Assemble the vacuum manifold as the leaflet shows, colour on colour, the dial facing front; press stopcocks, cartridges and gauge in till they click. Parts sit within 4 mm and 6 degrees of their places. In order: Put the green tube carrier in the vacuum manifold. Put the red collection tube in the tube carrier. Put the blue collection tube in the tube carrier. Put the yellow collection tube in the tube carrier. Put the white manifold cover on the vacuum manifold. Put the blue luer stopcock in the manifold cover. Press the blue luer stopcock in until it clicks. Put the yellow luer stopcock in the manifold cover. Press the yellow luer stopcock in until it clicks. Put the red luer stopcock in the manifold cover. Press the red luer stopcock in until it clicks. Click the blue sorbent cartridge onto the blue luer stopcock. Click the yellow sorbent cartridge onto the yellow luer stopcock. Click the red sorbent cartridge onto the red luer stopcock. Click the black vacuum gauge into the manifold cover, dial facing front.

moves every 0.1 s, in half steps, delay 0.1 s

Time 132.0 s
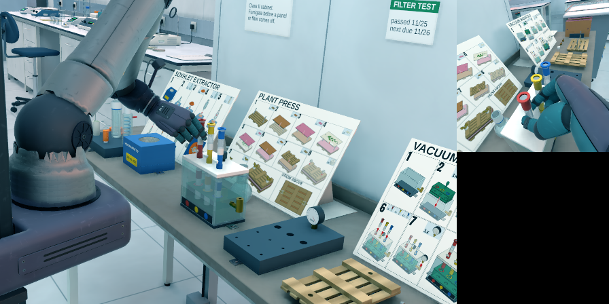C517 R487588576557569545567494426005t518534624i516562625m507545563r490543556l478542550e462499510

Rt498492500i499506500m500498504r500498503l500498504
Rt498494500m500499504r500498506l500499503
Rt498497500i499502500m500500506r500499505l501498506
Rm500500503r500500503l501499503
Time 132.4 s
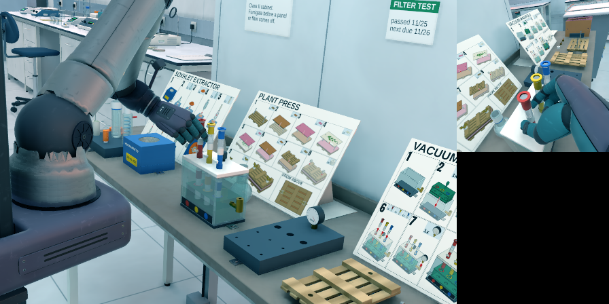C517 R487588575556569545567494426014t516527624i515567625m507544566r490541560l478540554e462499510

R498496496t499498500i500502500m500498505r500500502l500500502
R489486491m499498504r500500502l500500502
R478472480t500498500m499500505r500500502
R467458457504496496500m500500502r500500502
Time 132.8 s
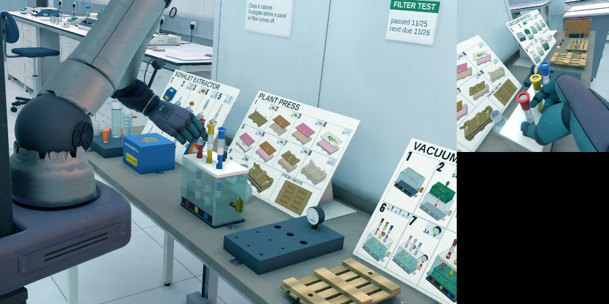C517 R487587575557569545567494426015t515525624i515569625m506542572r490541563l478540557e462498510

R466454431509490491500m500501502r500500502l500500502
R486472409517480486500
R512498396520472484500r500499501
R540520393522466483500r500499501
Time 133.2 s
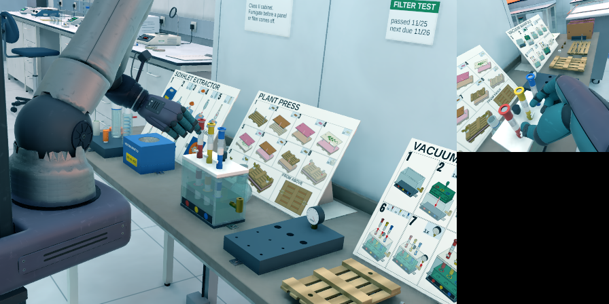C517 R482581565557563553572494430017t515525624i515570626m506543574r490541565l478539559e459490503

R559530399522462485500l501500500
R572534407519458490500
R581534414513456494500
R588536426508454499500e559496449
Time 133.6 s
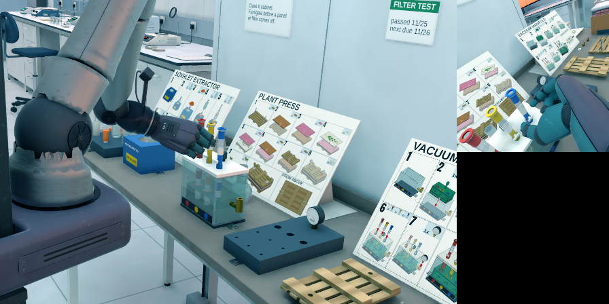C517 R492585550548551572585495447017t515525624i515570626m506543574r490540566l479539559e461485494

R593534435504452502500
R598534444500452504500
R603532452498452504500
R606530460494452505500
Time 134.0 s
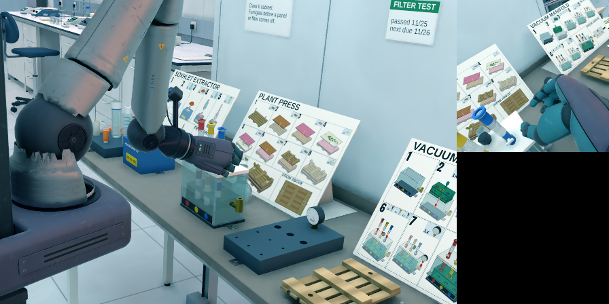C517 R509592540523550584597498474017t515525624i515570626m506543574r490540566l479539559e475485483

R609530467490452503500
R612528473488452501500
R612528477486452500500
R614528479486452500500
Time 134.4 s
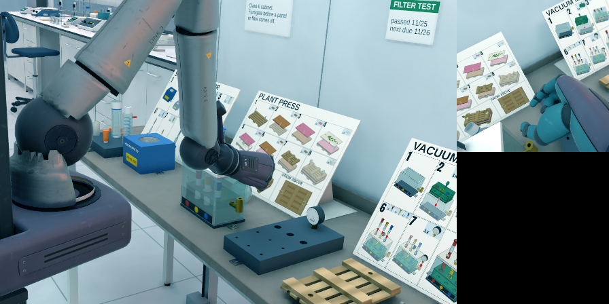C517 R524597536502553584600499498017t515525624i515570626m506543574r490540566l479539559e484487474

R615526483486452498500
R617526483486452498500
R617526485485452496500e566558446
R617526483485454494500e564564464
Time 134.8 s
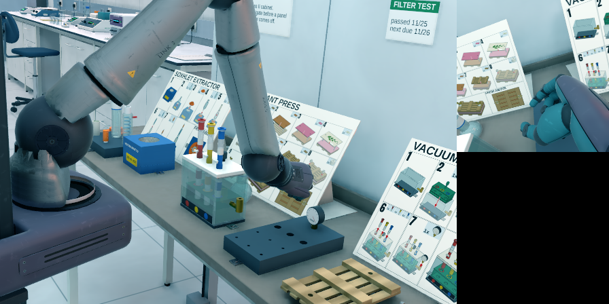C517 R543602534477560576596500529017t515525624i515570626m506543574r490540566l479539559e498495460

R613528485487454493500e559570491
R598540491487458493500e558578512
R576554499487464495500
R542564511492474497500
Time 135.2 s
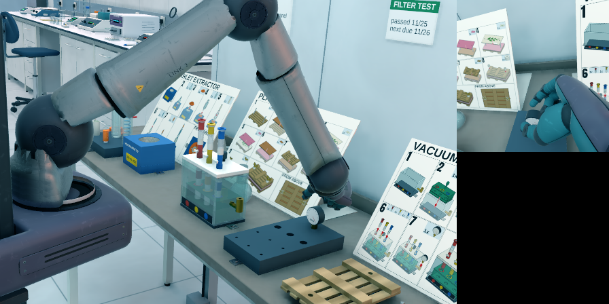C517 R560609532462566564586500551017t515525624i515570626m506543574r490540566l479539559e508507460

R514564520
R494556521
R488544519
R489528511500500498500
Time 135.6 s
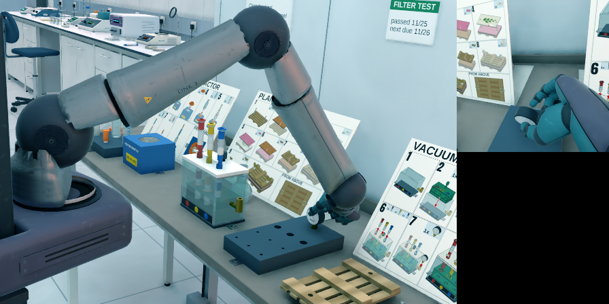C517 R561619535458568561583501556017t515525624i515570626m506543574r490540566l479539559e512516463

hold
hold
R498498500
hold
hold
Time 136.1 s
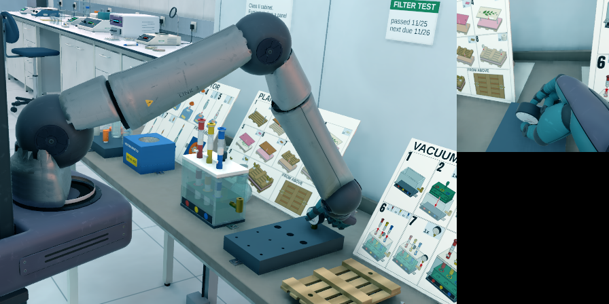C517 R560621536459568560583500556017t515525624i515570626m506543574r490540566l479539559e513517464

hold
hold
R498498500
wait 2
R496498500t500505500i500494500
R496500500
Ri500494500
Rt500504500i501494500
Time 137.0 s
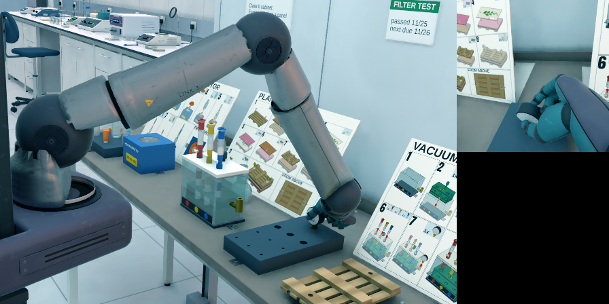C517 R560621536459568560583500556010t515529624i515565626m506543574r490540566l479539559e513517464

Rt500503500i501494500
R498498500t500504500i501494500
Rt500502500i500496499
Rt500508498i501491497m500500498r500500498l500500499
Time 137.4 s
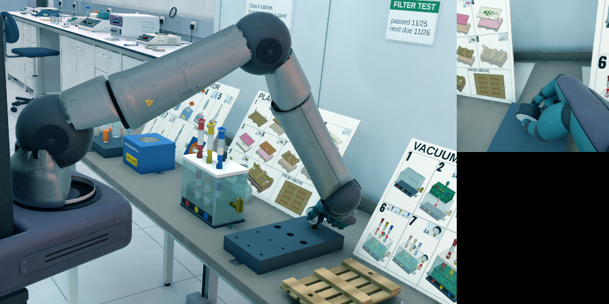C517 R560621536459568560583500556007t515530625i516560626m506544574r490540566l479539559e513517464

Rt501514495i502486494m500500497r500500497l500500497
Rt501516494i502485494m500500497
R498490500t502517494i503484494m500500497r500500497l501500497
R498476500t502517495m500500497r500500497
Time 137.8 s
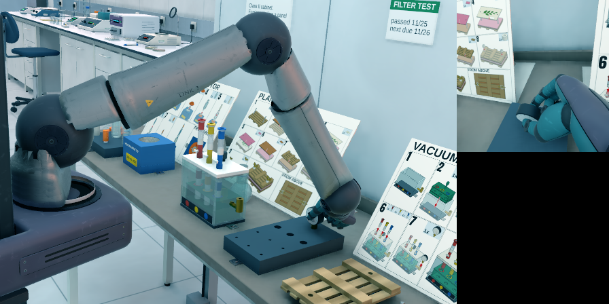C517 R560621536459568560583500556005t515532624i516559625m506544571r490540563l479539556e513517464

R498456500m500500497l501501498
R494436499m500500497r500500497l500500498
R474424503e465438492
R445418508m500500497r500500497l500500498
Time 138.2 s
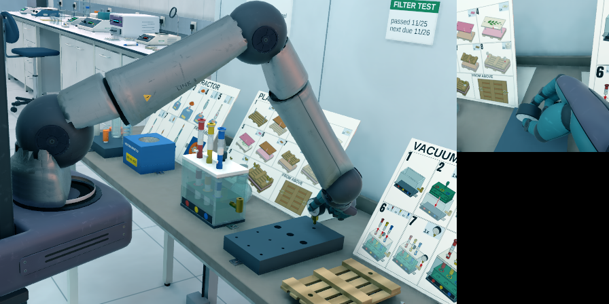C517 R560614536459568561583500556005t515532624i517559625m506544568r491540560l479540554e510513464

R413426516
R390440521m500500497r499501498l500501498
R376454526
R370464525
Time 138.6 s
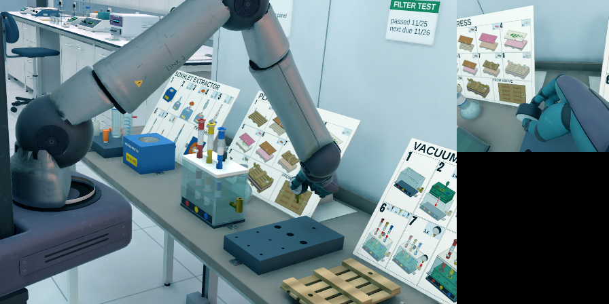C517 R544602539459568561583500556005t515532624i517559625m506544564r490540557l479541552e500498462

R368466525m500501498r500502499l500501499
R370470525
R384486521
R407512517
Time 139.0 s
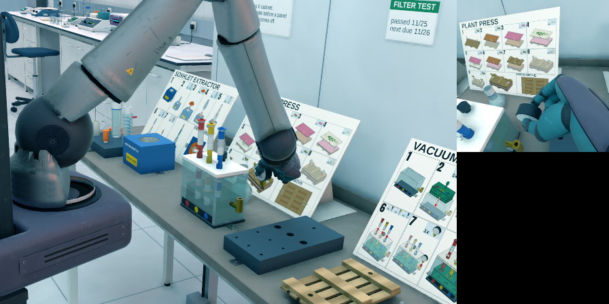C517 R523597543459568561583500556005t515532624i517559625m506545563r490542556l478542551e490489463

R441536509
R468544506
R488536501
hold
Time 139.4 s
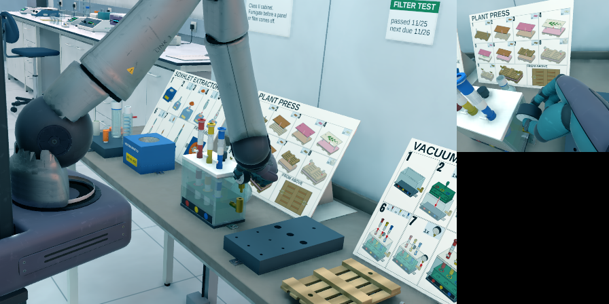C517 R515602545459568560583500556005t515532624i517559625m506545562r490542556l478542551e491490465

hold
Rt504516495r500501499
R500500498
hold
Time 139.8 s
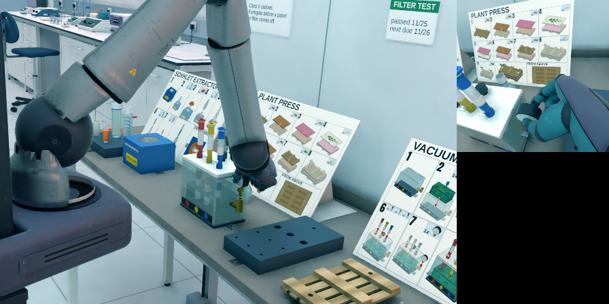C517 R515604545459568560583500556005t516532624i517559625m506545562r490543556l478542551e493491466

hold
R500500496
R499502494
hold
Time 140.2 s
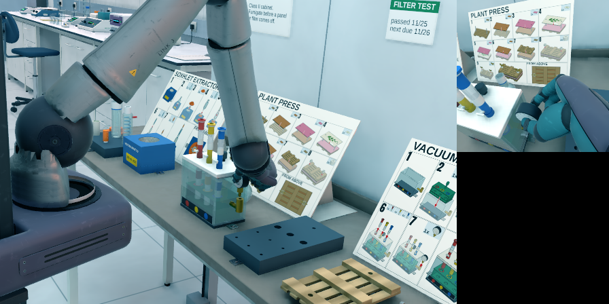C517 R515604544459568560583500556005t517532624i517559625m506545562r490543556l478542551e493492466

R498504496
R498506498
R498510498t501517495
R500512500498500504500
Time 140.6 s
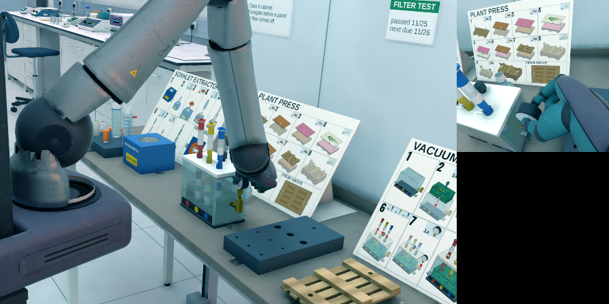C517 R515605544459568560583500556005t517532624i517559625m506545562r490543556l478542551e494492466

R504514500499498506500
hold
R502510498498500504500
R498510498498500502500t498515495
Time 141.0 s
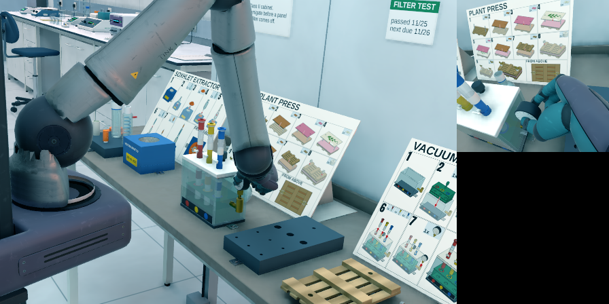C517 R516606544457567560582502557005t519532624i517560626m506545562r490543556l478542551e495494466

hold
R496508496
hold
R496504498
R498498500
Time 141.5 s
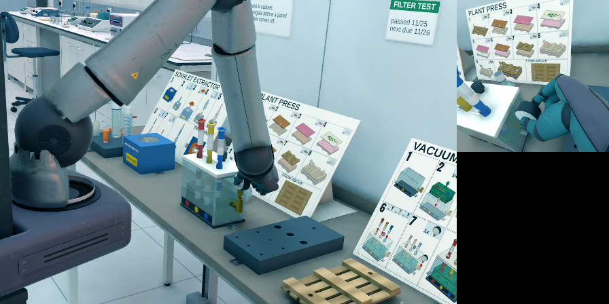C517 R516606544456567560582503557005t519533624i517560626m506545562r490543556l478542551e495494466

R496490498500500498500
R494486497499502494500
R491484495
R494486497499502494500
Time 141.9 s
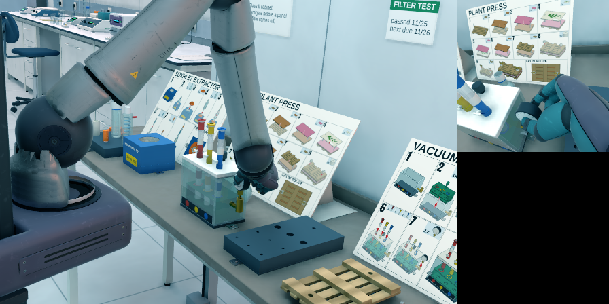C517 R516605544457568560582502557005t516532624i517560626m506545562r490543556l478542551e493492466

hold
hold
hold
hold
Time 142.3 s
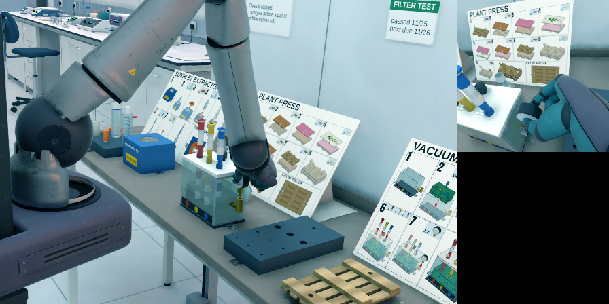C517 R515604544459569560583501556005t515532624i517560626m506545562r490543556l478542551e492491466

R498500500
R498502500
R498504500
R500504500
R500506498
R500508498
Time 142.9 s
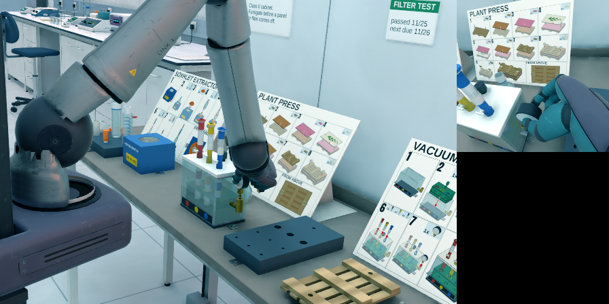C517 R515605544459569560583500556005t515532624i517560626m506545562r490543556l478542551e493492466

R500512498502498504500
R502514498503498506500
R502512498503498506500
hold
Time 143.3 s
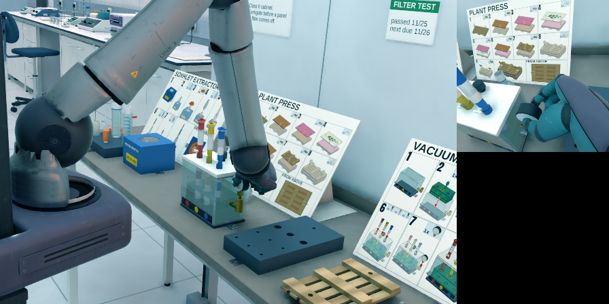C517 R515607544457567560582502557005t515532624i517560626m506545562r490543556l478542551e495494466

hold
hold
Rt503519493i503480492m500500501
R500500498t504529488i505471486r500500501l500500501
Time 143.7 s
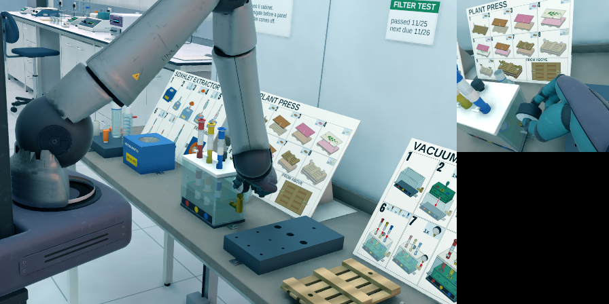C517 R515607544456567560582502557005t515532624i517560626m506545562r490543556l478542551e496494466

Rt504532486i505468484
Rt504532485i505467483r499500500
R500504498
R500508498m500500499l500500499
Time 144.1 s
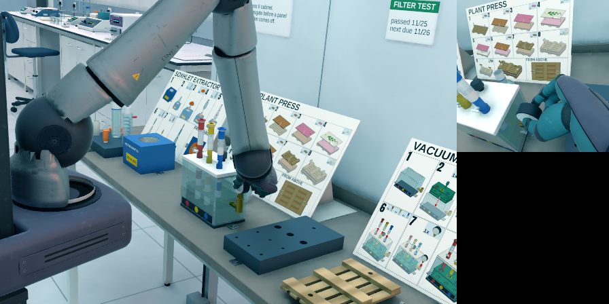C517 R516608544456567560582502557004t515533624i516559625m506545563r490543556l478542552e496495466

R500510498
R498512498
R498516498
R498518498498500500500
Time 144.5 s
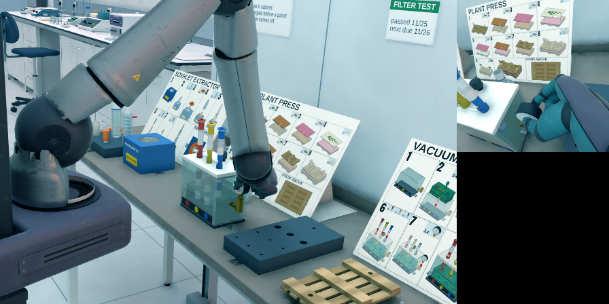C517 R516608544457566561582502557004t516533624i516559625m507545562r489543556l478542551e497496466

R498518496
hold
hold
hold
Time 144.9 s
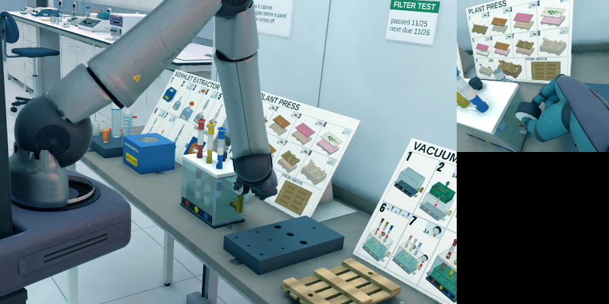C517 R516609544457566561582501557004t518533624i516559625m507545562r489543556l478542551e498496467

R498508498t500517494i502483493
R498504498t499500500i500499500
R498502498t500498500i500502500
Rt500497500i500504500
R496500498t499493500i499509500m500500502r500499502l500499501
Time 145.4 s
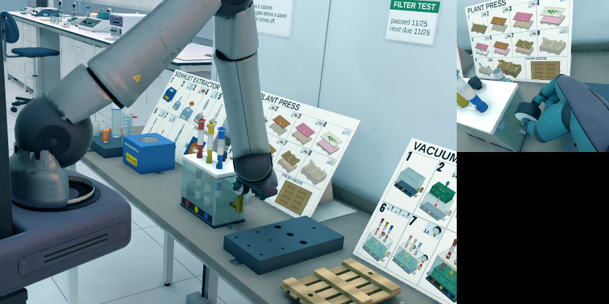C517 R516609544457567560582502557007t518530624i516560626m507545562r489543556l478542551e497496467

Rt498493500i499509500m500499507r501497503l501497503
Rt498496500i499506500m500499505r500498506l501499504
Ri500501500m500499508r500499504l501499503
R501490494t499495500i500505500r500500503l501500506
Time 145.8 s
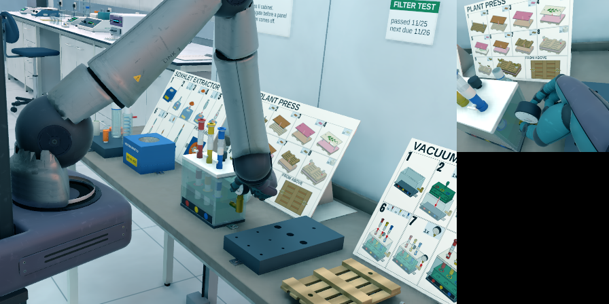C517 R516609544456567560582502557018t516524624i515569626m507544568r490540559l478539553e497496467

R505476489m500500505r500500502
R510452479500502500500r500500502
R514426464500504500500m500500502r500500502
R510408447498512498500r500500502
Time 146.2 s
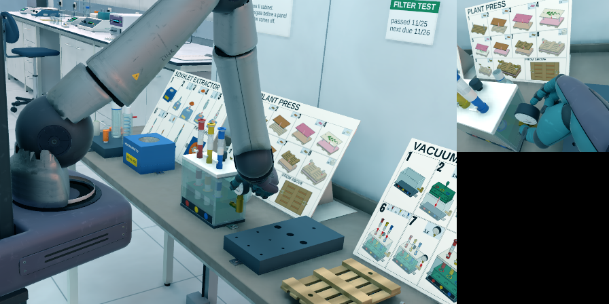C517 R517605542457567560582502557025t515519624i515574626m507544573r490540563l479539559e493491463

R498398430498522496500r500500502
R485400421495530494500r500500502
R477406420495534494500
R476422430495530494500
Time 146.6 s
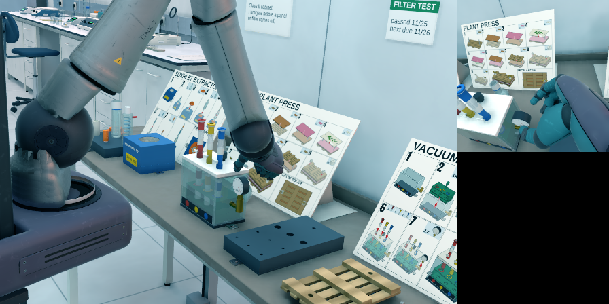C517 R517589531466569564589501546025t515519624i515574626m507543574r490540566l479539559e474477456

R480442446498524496500
R486464465498516498500
hold
hold
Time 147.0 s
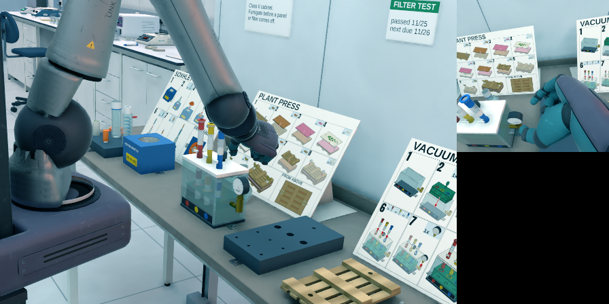C517 R515580523476571567594500534025t515519624i515574626m507543574r490540566l479539559e462472453

hold
hold
hold
hold
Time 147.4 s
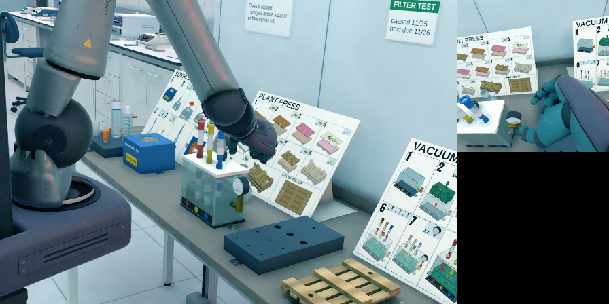C517 R515579523477571567594500533025t515519624i515574626m507543574r490540566l479539559e460471453

hold
hold
hold
hold
